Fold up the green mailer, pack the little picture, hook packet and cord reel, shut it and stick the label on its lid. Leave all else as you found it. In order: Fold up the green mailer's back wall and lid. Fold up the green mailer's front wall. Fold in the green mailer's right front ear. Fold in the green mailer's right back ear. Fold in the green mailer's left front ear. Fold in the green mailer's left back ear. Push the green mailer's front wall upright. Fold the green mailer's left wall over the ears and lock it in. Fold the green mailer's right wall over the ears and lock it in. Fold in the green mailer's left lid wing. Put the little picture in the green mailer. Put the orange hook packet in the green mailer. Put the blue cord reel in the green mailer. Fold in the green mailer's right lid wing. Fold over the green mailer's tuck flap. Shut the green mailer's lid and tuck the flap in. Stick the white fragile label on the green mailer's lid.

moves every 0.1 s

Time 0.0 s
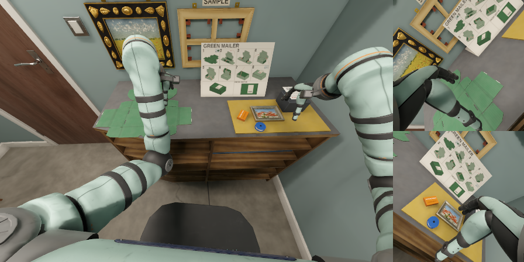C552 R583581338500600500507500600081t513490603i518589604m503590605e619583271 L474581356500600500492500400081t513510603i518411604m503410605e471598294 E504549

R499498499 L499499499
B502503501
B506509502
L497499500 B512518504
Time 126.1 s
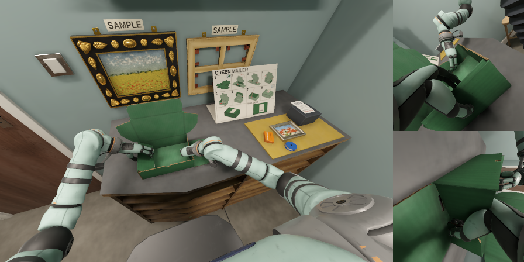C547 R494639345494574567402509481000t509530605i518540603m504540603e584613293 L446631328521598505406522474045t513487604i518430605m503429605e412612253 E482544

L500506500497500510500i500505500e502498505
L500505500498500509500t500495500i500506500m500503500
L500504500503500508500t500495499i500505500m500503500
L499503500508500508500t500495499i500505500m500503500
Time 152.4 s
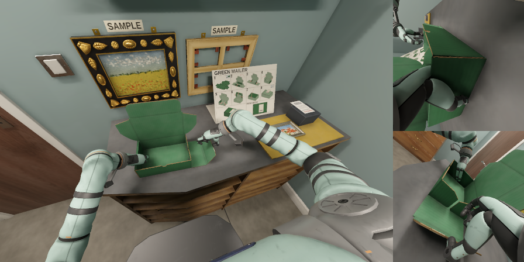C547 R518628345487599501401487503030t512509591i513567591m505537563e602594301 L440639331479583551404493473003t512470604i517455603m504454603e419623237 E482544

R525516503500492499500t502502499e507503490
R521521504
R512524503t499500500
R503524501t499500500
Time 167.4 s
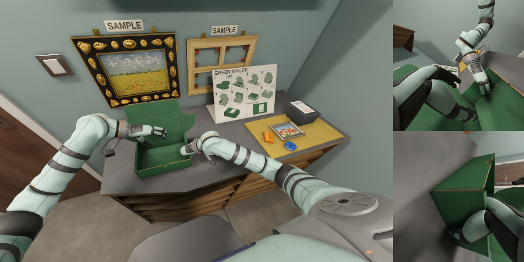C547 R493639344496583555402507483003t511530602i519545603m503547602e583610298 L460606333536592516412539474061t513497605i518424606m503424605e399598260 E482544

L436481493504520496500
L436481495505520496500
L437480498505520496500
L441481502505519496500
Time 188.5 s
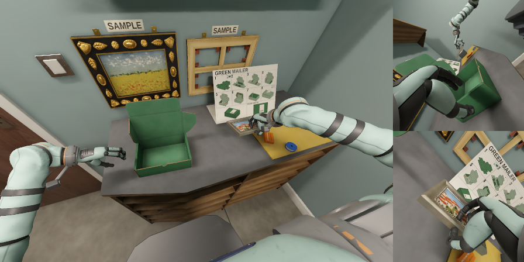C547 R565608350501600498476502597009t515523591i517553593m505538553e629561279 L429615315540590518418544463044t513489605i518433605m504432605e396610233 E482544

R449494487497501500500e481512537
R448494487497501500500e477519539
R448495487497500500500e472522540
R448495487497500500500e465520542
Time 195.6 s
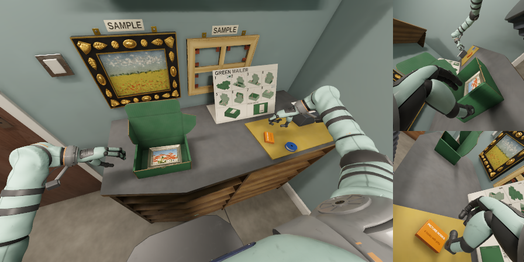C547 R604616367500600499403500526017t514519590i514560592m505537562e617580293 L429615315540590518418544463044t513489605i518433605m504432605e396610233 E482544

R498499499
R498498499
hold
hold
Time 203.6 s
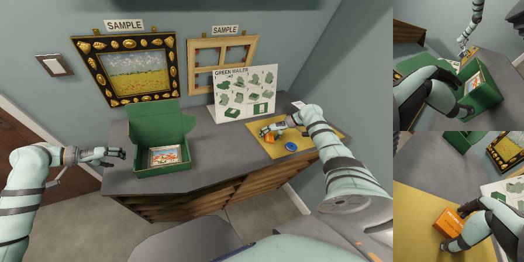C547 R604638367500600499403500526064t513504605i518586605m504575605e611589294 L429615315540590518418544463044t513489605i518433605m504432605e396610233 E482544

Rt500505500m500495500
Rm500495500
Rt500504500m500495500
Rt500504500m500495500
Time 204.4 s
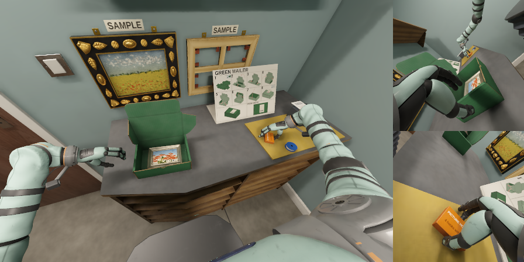C547 R604638367500600499403500526053t513511605i518587605m504565605e611589294 L429615315540590518418544463044t513489605i518433605m504432605e396610233 E482544

Rt500506499i500495501
Rt500510499i500493502m500498499
Rm500497499
Rt500509499i500495501m500494499
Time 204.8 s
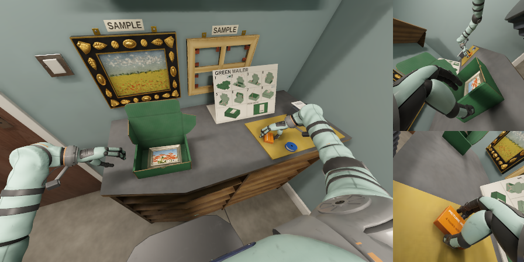C547 R604638367500600499403500526047t514514604i518581607m503568605e611589294 L429615315540590518418544463044t513489605i518433605m504432605e396610233 E482544

Rt499507499m500492499
R499494499
R499490499t499507499i500499500
R500485498i500499500
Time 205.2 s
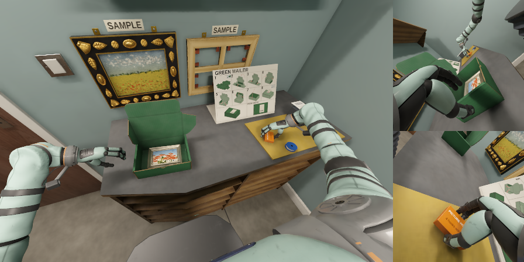C547 R604635367500600499403500526045t514514604i518577607m503567606e612589293 L429615315540590518418544463044t513489605i518433605m504432605e396610233 E482544

R500481498t499508499m501492498
R499476499
R499473499
R499482498
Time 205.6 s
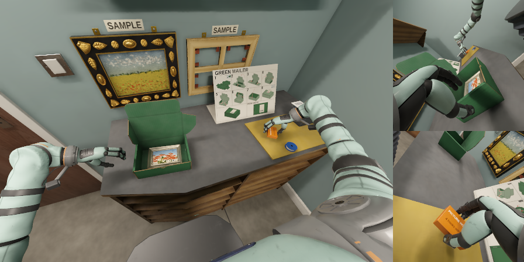C547 R604627367500600499403500526045t513514604i518577607m504567605e614585293 L429615315540590518418544463044t513489605i518433605m504432605e396610233 E482544

R500493499
hold
R499498499
hold
R497495498
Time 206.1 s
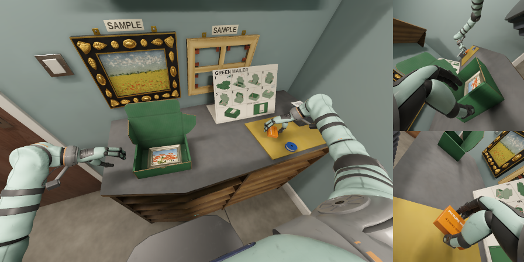C547 R604625367500600499403500526045t513514604i518577607m504567605e615584293 L429615315540590518418544463044t513489605i518433605m504432605e396610233 E482544

R485479495
R470464491501502500500
R453471486500507500500
R440486482499513500500
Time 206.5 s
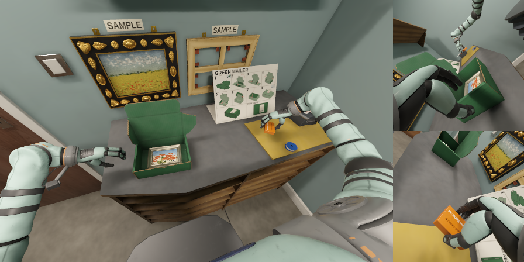C547 R592615364501600500405501531045t513514604i518577607m504567605e619582288 L429615315540590518418544463044t513489605i518433605m504432605e396610233 E482544

R434494481500517500500e502512486
R432495482500519501500e498512493
R432495482500520501500e495508501
R433496482500520501500e491506510
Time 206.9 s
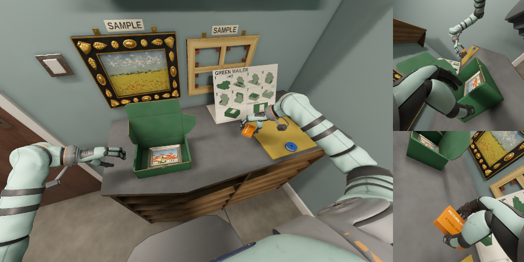C547 R567614357502600499415502553045t513514604i518577607m504567605e619586285 L429615315540590518418544463044t513489605i518433605m504432605e396610233 E482544

R433495481500520501500e485506519
R433495481499520501500e477509528
R433495482500520501500e467511535
R433495482500519501500e457513538
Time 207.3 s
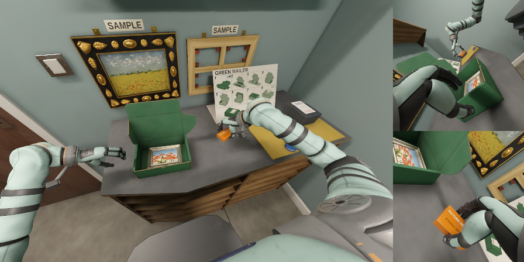C547 R538613349502600497435503576045t513514604i518577607m504567605e609589296 L429615315540590518418544463044t513489605i518433605m504432605e396610233 E482544

R433495483500519501500e446513540
R433496484500520500500e436511539
R433498484499520500500e428509535
R433499485499519501500e424505527
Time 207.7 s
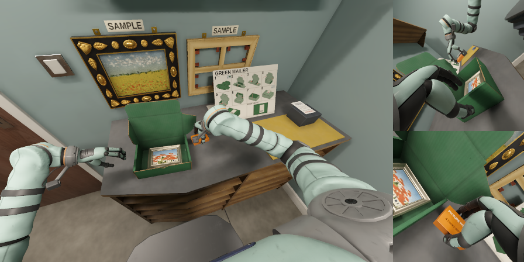C547 R508612343501600497460503592045t513514604i518577607m504567605e582594313 L429615315540590518418544463044t513489605i518433605m504432605e397610233 E482544

R434499486500515501500e425502518
R435499487501510500500e428499509
R436504487500505500500
R440511487500502501500
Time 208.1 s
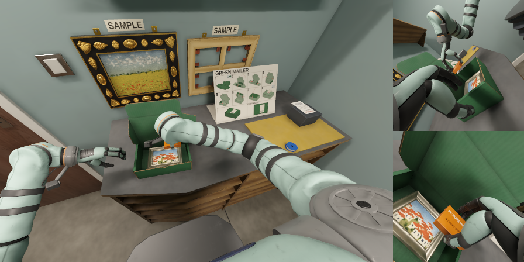C547 R479613337502600497478503598045t513514604i518577607m504567605e550593318 L429615315540590518418544463044t513489605i518433605m504432605e397610233 E482544

R455531490
R472548494
R487545497
R497532499
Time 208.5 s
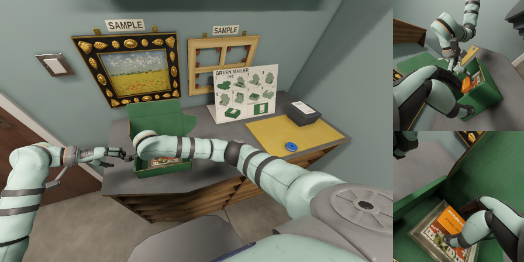C547 R461628333502600497479503598045t513514604i518577607m504567605e539597313 L429615315540590518418544463044t513489605i518433605m504432605e397610233 E482544

R502522500
R502514500
R502507500
hold
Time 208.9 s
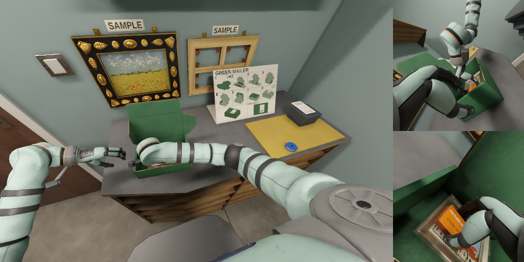C547 R460637333501600497479503598045t513514604i518577607m504567605e540599312 L429615315540590518418544463044t513489605i518433605m504432605e397610233 E482544

hold
hold
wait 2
R503499499
hold
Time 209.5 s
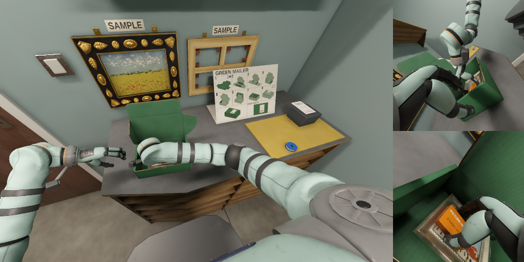C547 R460637333501600497479503598045t513514604i518577607m504567605e540599312 L429615315540590518418544463044t513489605i518433605m504432605e397610233 E482544

hold
R502498500t499507499
Rt499503500m500497500e501496503
R501497499t500499500m500501500
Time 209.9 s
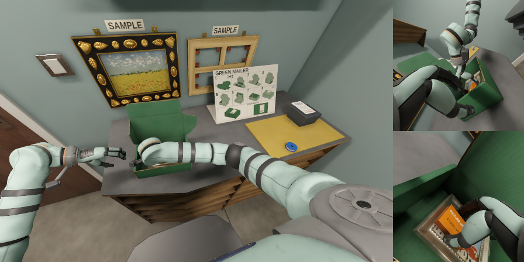C547 R461637333501600497480503598045t513514604i518577607m504567605e541599312 L429615315540590518418544463044t513489605i518433605m504432605e397610233 E482544

R501496499t500499500i500501500
R501495499t500499500i500502500m500502500
R501492500t500498500i500503500m500502500
R501488500t500497500m500502500
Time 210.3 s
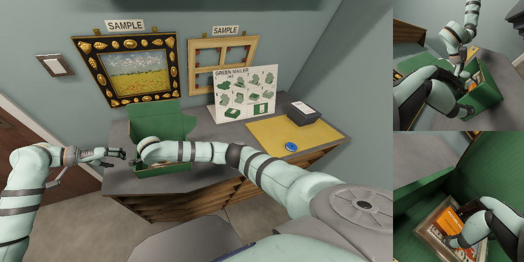C547 R461635333501600497479503598050t513512605i518580607m504569606e540598312 L429615315540590518418544463044t513489605i518433605m504432605e397610233 E482544

R501483499t500498500i500499500
R502474499t500493500i500501500m500505500
R504465500t500492500i500504499m500506500
R516459501t500487500i500509498m500511500e506491509
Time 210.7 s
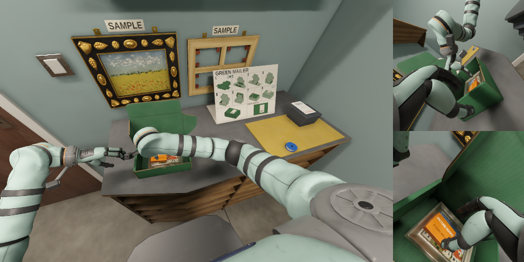C547 R461625333500600497479503598058t513506605i518581607m504573606e540596314 L429615315540590518418544463044t513489605i518433605m504432605e397610233 E482544

R531458503i500508498m500509500e519492511
R548470507
R561484509500501500500i500502500
R567492509500503499500i500499500
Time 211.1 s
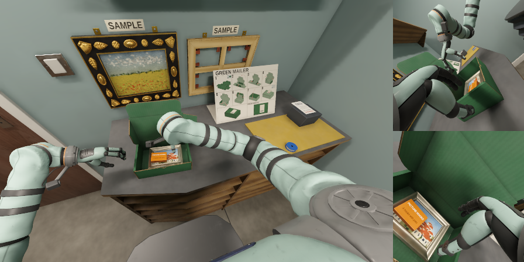C547 R480612336499600497480503598075t513497605i518588605m504582606e555595317 L429615315540590518418544464044t513489605i518433605m504432605e397610233 E482544

R568494509500504499500i500498501
R568494509500505499500i500497501
R568495509500505499500i500496501
R567497508500505499500i500497500e560495478
